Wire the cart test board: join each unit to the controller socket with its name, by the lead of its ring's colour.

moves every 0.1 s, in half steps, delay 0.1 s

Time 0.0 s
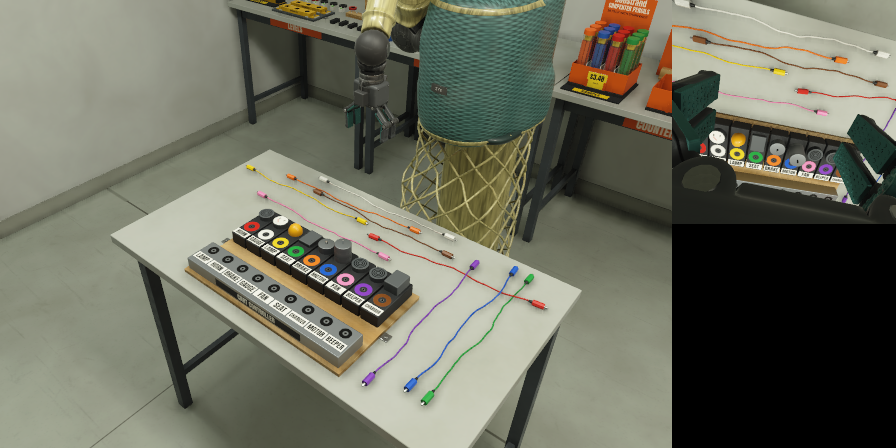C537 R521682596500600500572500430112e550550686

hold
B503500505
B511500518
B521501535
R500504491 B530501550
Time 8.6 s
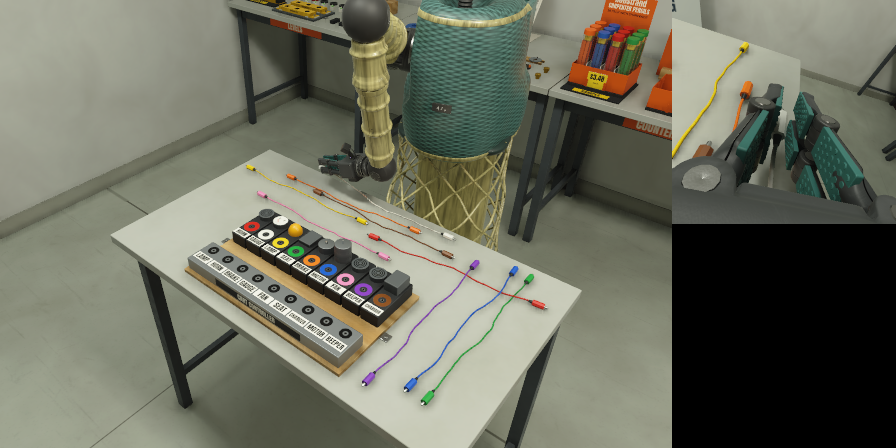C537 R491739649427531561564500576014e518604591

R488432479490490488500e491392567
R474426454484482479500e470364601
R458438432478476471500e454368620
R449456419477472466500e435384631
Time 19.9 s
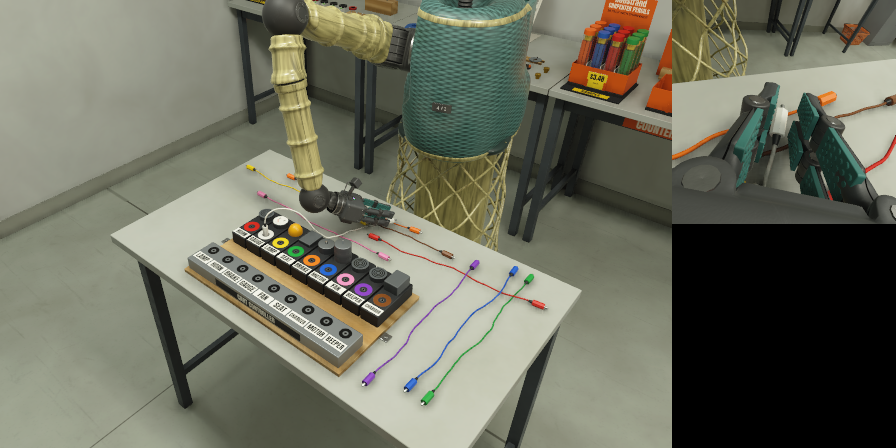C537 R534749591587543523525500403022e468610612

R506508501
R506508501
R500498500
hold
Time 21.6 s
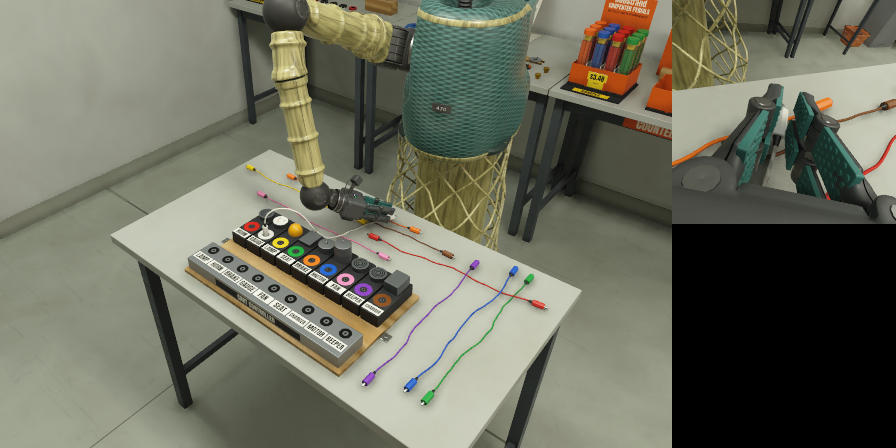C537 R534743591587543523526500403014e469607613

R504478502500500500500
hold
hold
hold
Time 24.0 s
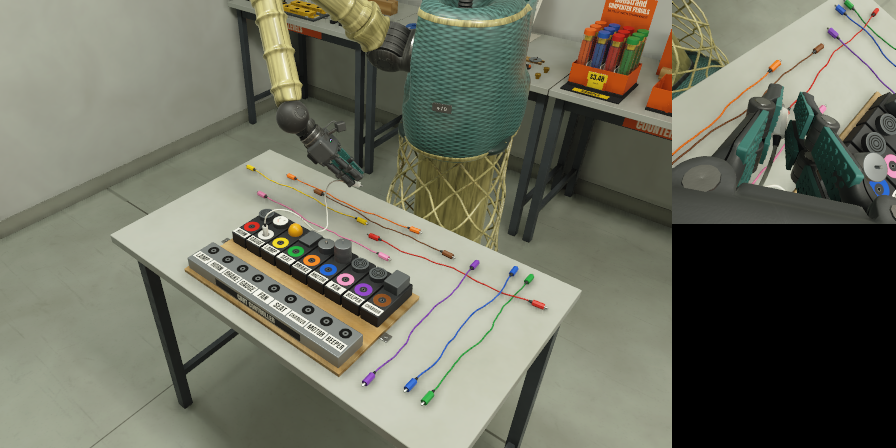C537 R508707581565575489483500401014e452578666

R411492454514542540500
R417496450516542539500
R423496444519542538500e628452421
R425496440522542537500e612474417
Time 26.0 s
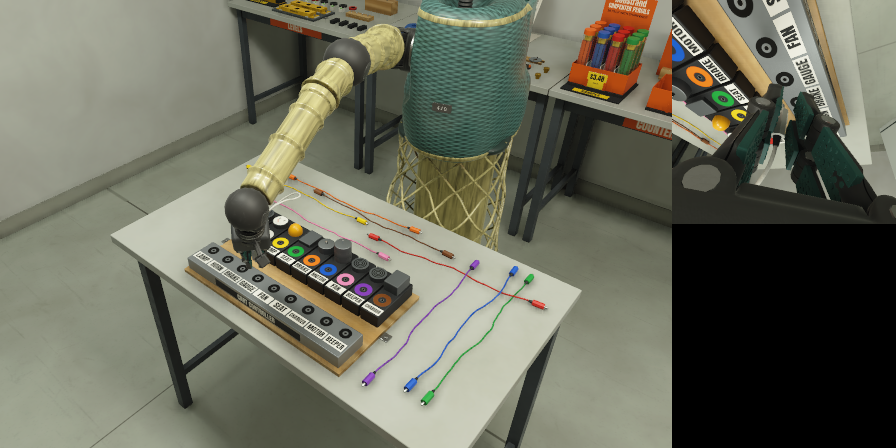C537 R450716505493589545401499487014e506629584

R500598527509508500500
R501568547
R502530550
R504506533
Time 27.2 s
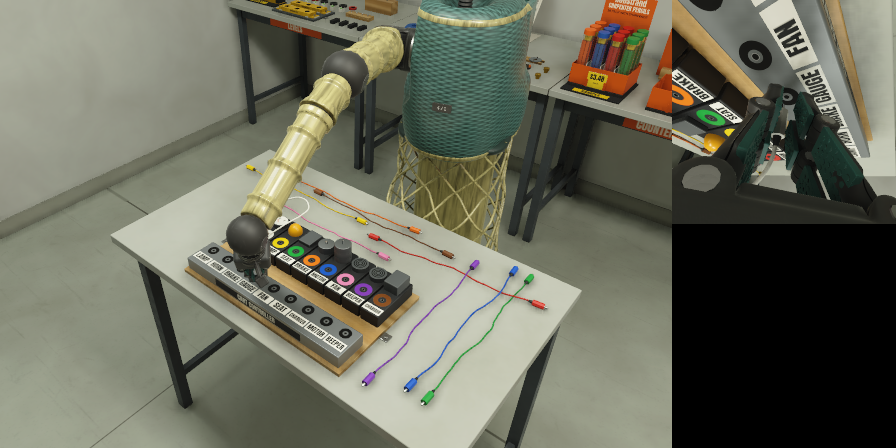C537 R449733514495586550400499492014e505636582

hold
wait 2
R499500502
R496506500
R495512497499500502500
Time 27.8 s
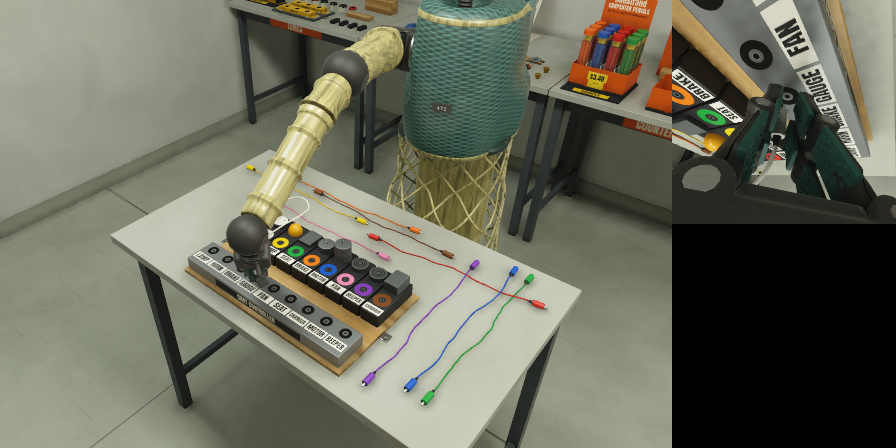C537 R449733514495586550400499492014e505636582

R496514498
R498510499
R500508500
R502508501
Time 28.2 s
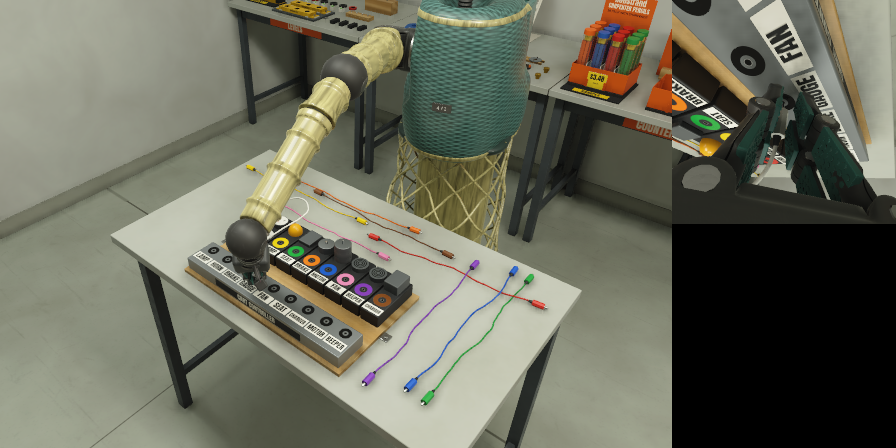C537 R448736514495586550400498492014e504638582

R500508500
R500510500
R500510500
R500512500
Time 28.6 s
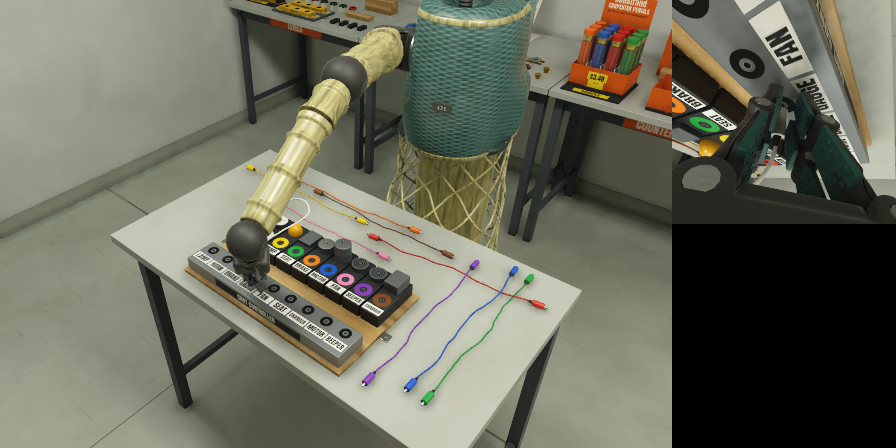C537 R448737514494586550400498492015e504640582

hold
hold
R500504500500500500510
R500498500
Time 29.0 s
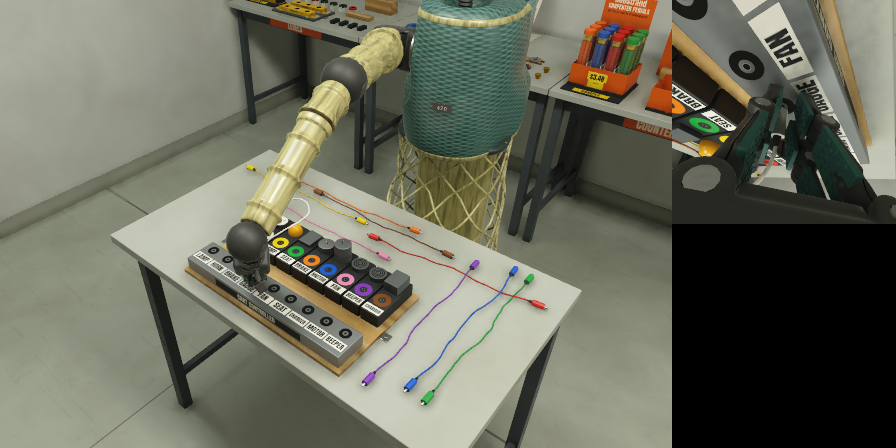C537 R448737514494586551400498492015e504640582

R500482496
R503466490
R504474493
hold
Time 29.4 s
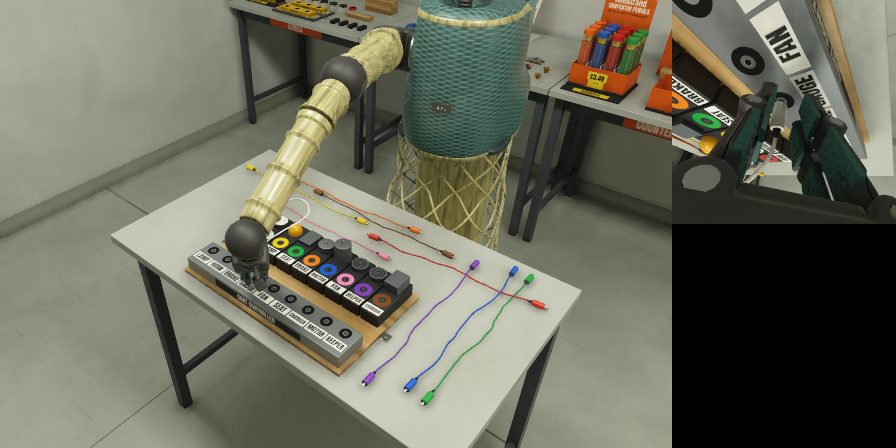C537 R448734513494586551400498492025e504639582

hold
R500500500500500500485
hold
hold
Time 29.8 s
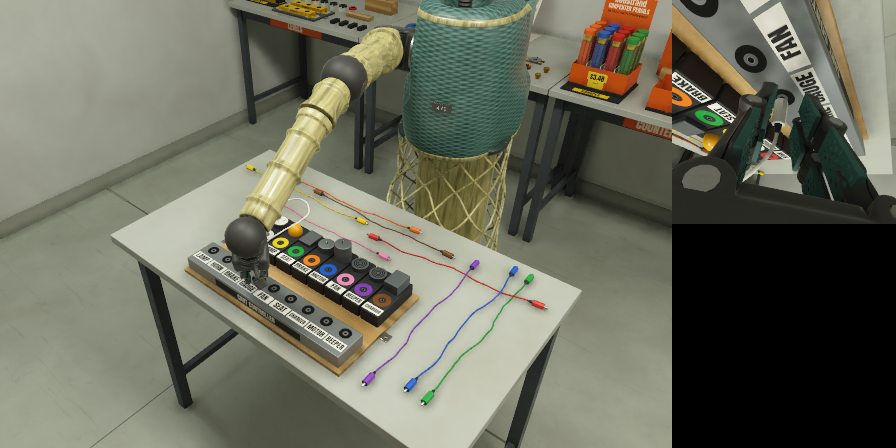C537 R448733512494586551400498492023e504639582

hold
hold
hold
hold
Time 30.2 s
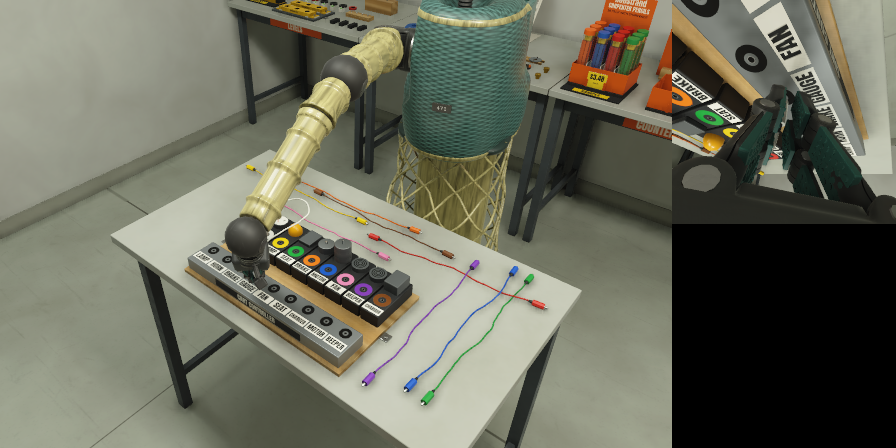C537 R448733512494586550400498492009e505639582

hold
hold
R500502500
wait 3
R502508501
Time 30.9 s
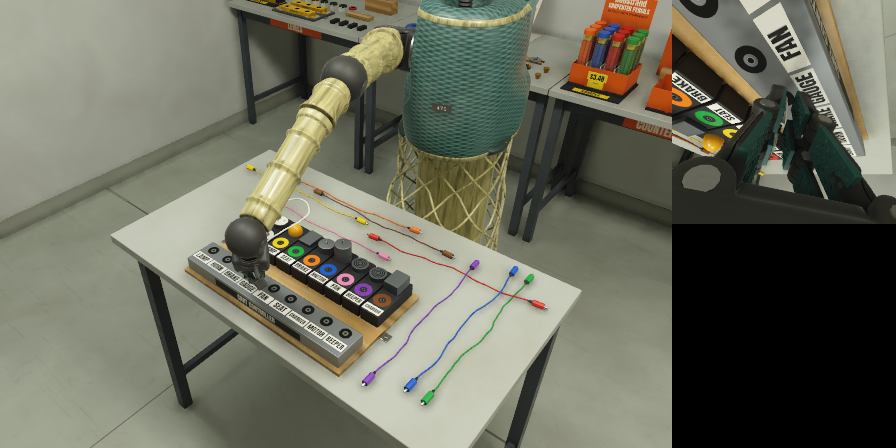C537 R448733512494586551400498492009e504639582

R503516499
R503524499
R500524500
R501524503
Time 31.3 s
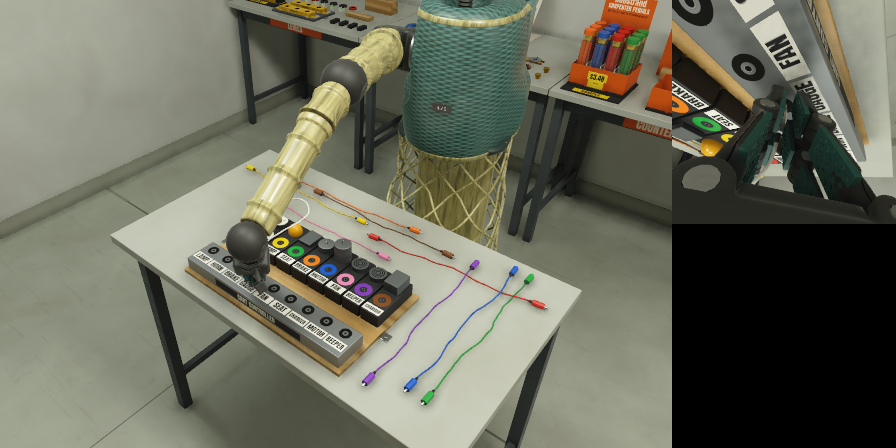C537 R448736512494586551400498492009e504641582

R501530503
R502534501
R501536503
R500532504
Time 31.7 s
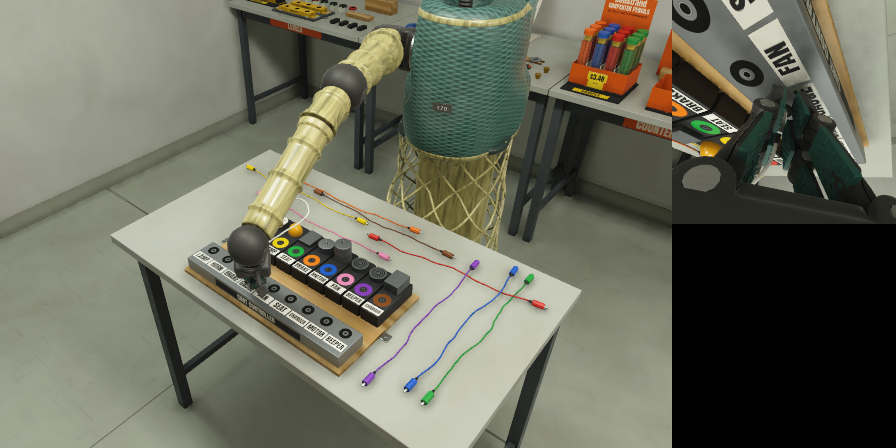C537 R449737512493585552400498491010e504644581

R499530506
R499516506
R499502506495500497520
R499500506
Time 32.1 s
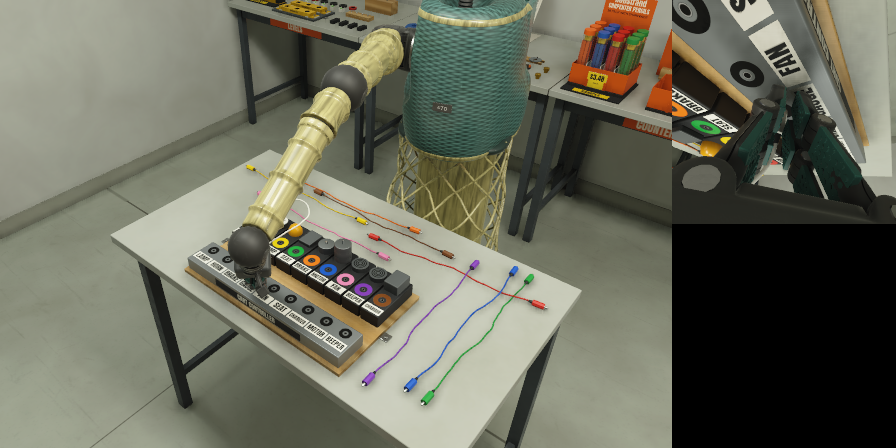C537 R449737512493585552400498491009e504645581

R499500506496502498500
R499498502
hold
hold
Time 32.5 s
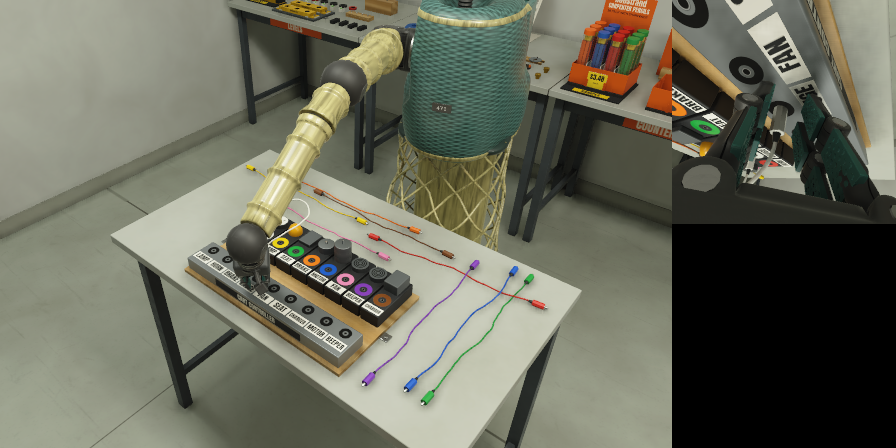C537 R448737513495586550400498492030e504642581

hold
hold
R500460500500496500500
R502420501497492501500
R507390508489480499500
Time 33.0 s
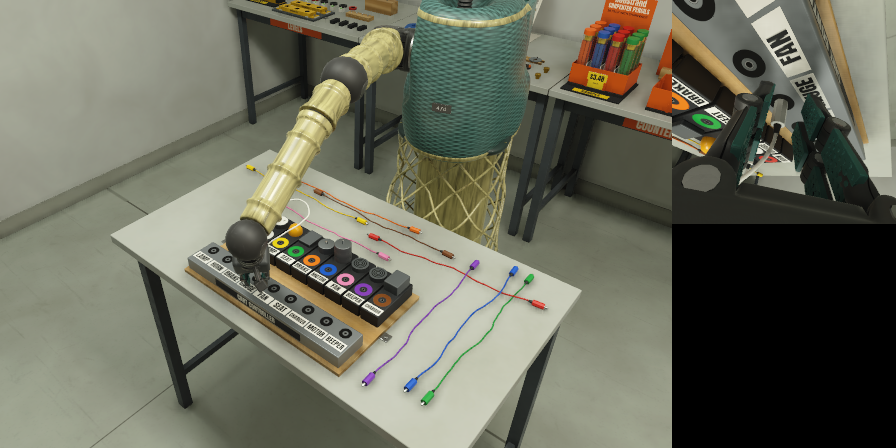C537 R448732512494586550401498490030e505640582

R510384521486468497500
R506388532484462497500
R503402544483460494512
R500414558484458492500
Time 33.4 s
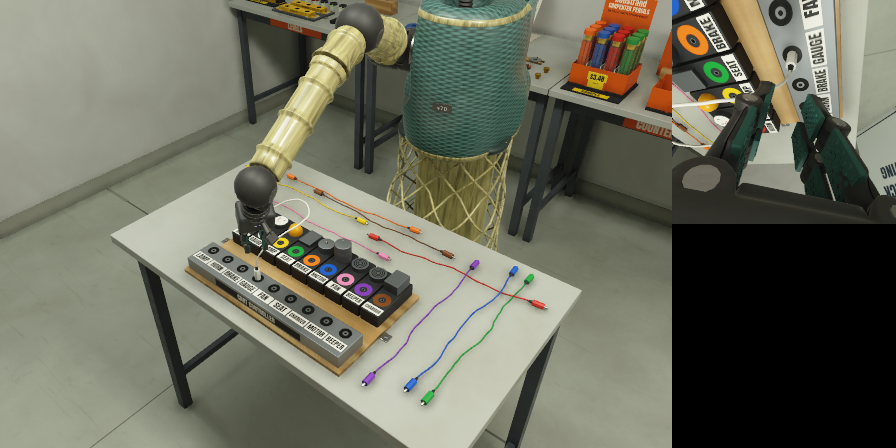C537 R450708518485592537406498467030e513610589

R500422573482456491500
R499436584481454488500
R497448592483452485500
R494464598486452484500e447400621
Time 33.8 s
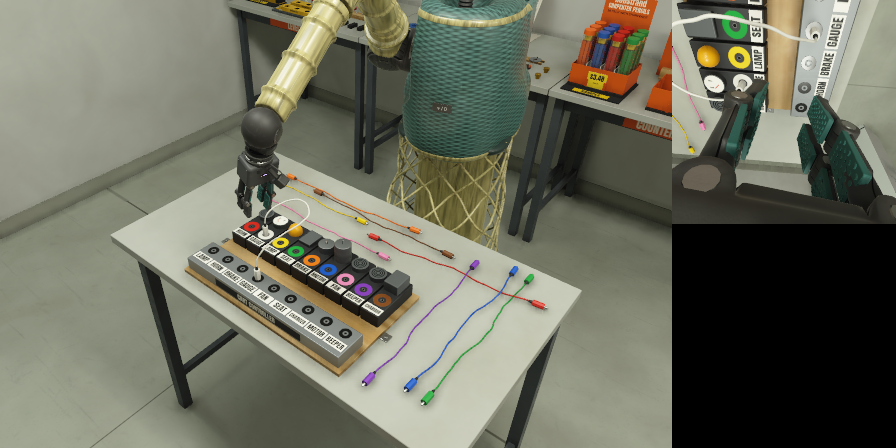C537 R450693534483597518423498437042e517580608

R492474597486452482500e427416629
R492480598487450480500e410434632
R492486598490448479500e399452633
R490492598491448478500
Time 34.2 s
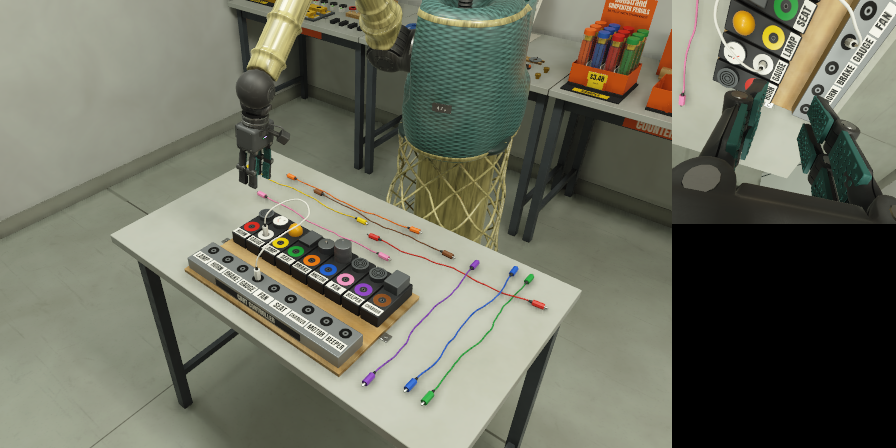C537 R448688556492600503451498413042e502561635

R488494597494448475500
R486494596497448474500
R484494595499448475500
R484496592501446476500e398536617
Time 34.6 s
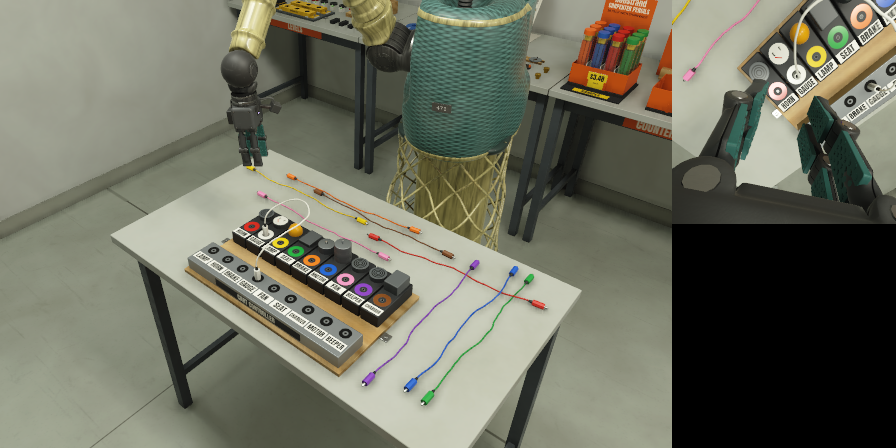C537 R445686577509600498489499401042e478557664

R482496591503446475500
R480496590506446474500
R479496592511446474500
R478496590513446478500
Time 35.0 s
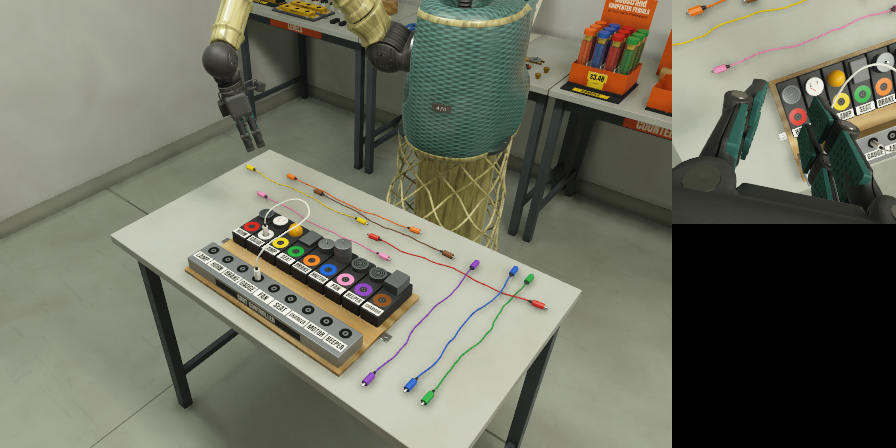C537 R442686596527596507530498405042e459565688

R479496588515444478500e454540540
R479496588518444478500e460536527
R477496587521444479500e472528515
R475496586524444483500e482520505
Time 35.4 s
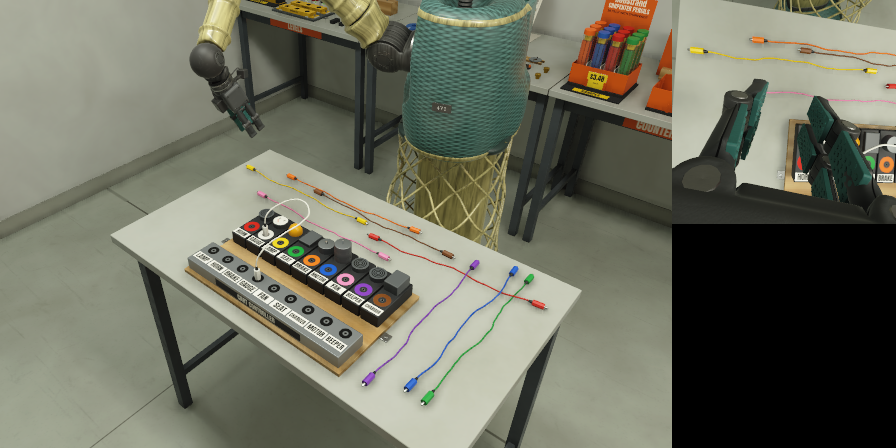C537 R437685616535589529567498426042e448574699

R478496585525444486500e489512499
R481500584526444488500e496504496
R481506584527444491500e499502493
R481514584528442494500e500500491
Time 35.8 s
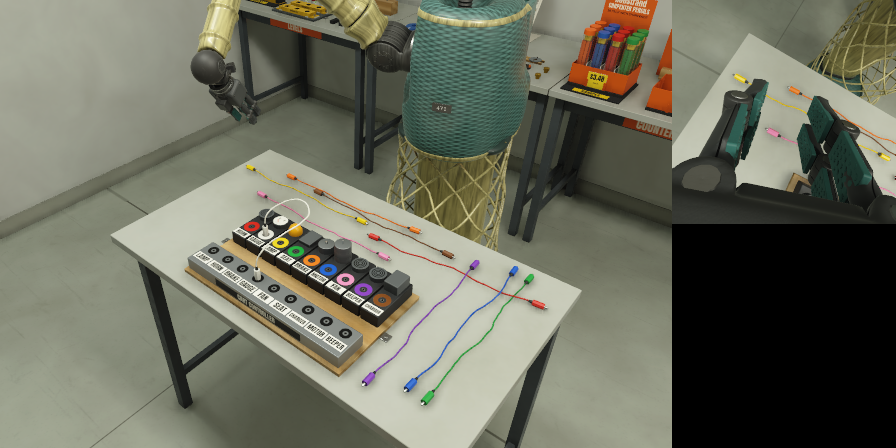C537 R433685634525579556592499460042e445577701

R483524581529442496500e500500487
R484536577530444499500e500500478
R487550572530444502500e498504468
R489562564529446505500e497508456
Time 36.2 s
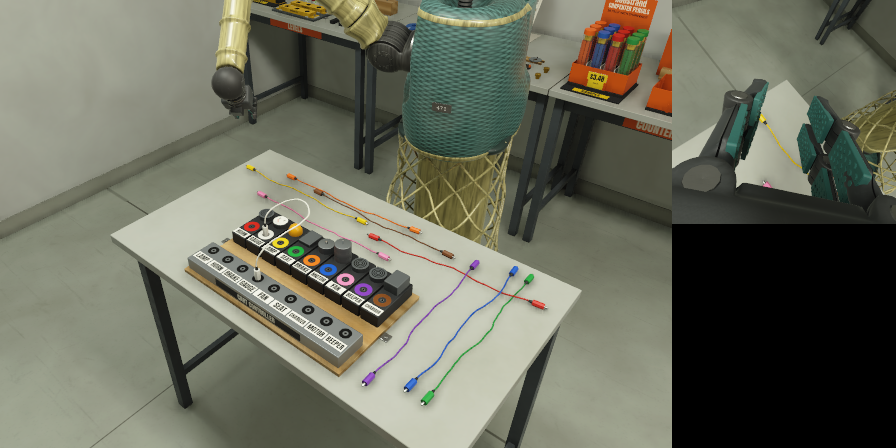C537 R429692651499566575600499502042e445578700

R490574556526446506500e495514442
R494584544525448508500e491522424
R498592537523448511500e486536406
R500596527519452512500e482548397
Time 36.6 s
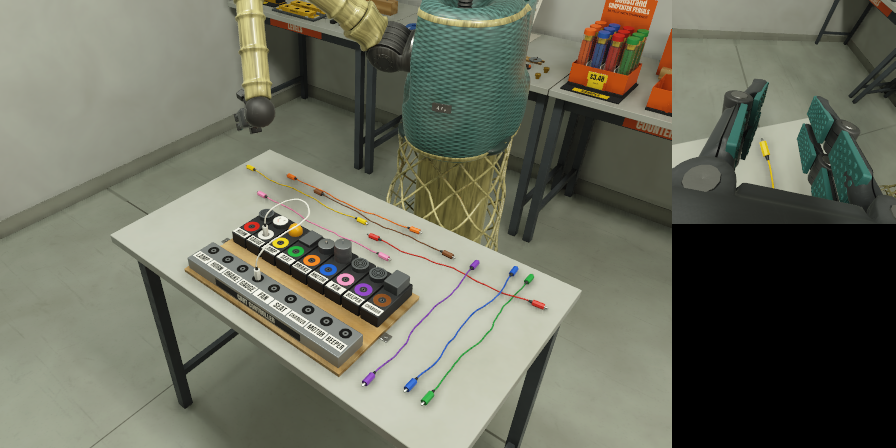C537 R428709662465550579591500541042e443581688

R502594519515458510500e471570410
R503594513513462511500e469582413
R502594510511466510500e477590406
R504590506509470509500e484590405
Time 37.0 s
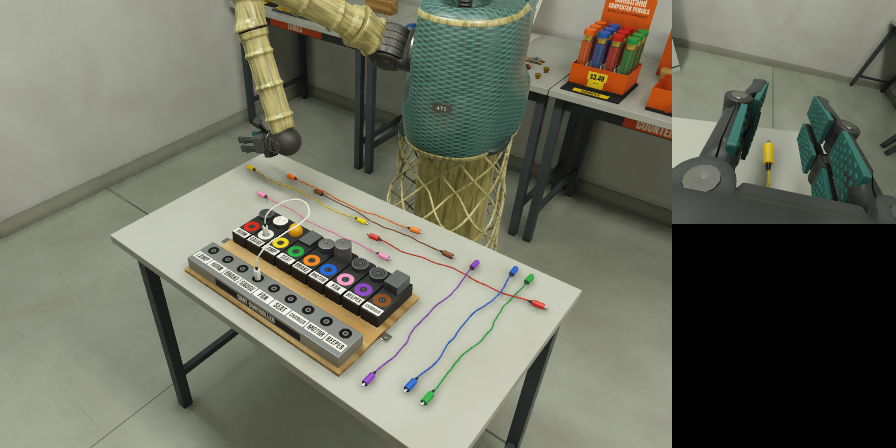C537 R428730666438537569574500567042e438595667

R505578503505480507500e489582423
R504558502503488504500e494562448
R502530501e495530478
hold
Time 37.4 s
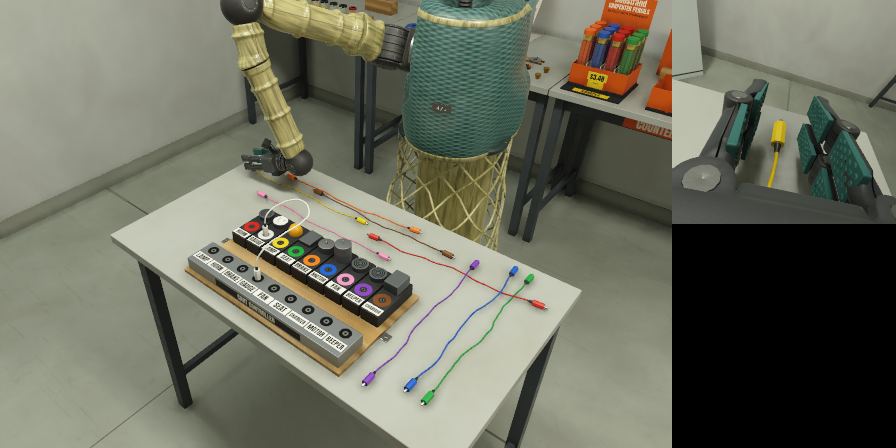C537 R428745667427530562564499576042e435613650

hold
hold
hold
hold
R502502501
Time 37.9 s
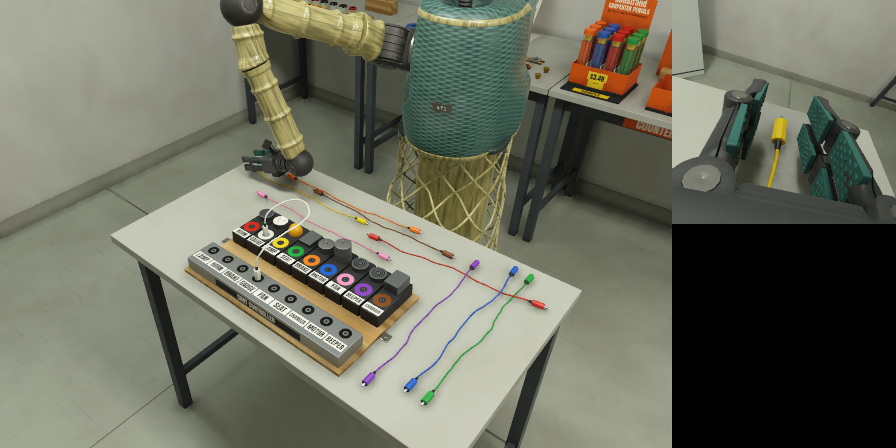C537 R428745667427531561565500576042e435614649

R503504504499498502485
R503508504
R501510503
R499510502
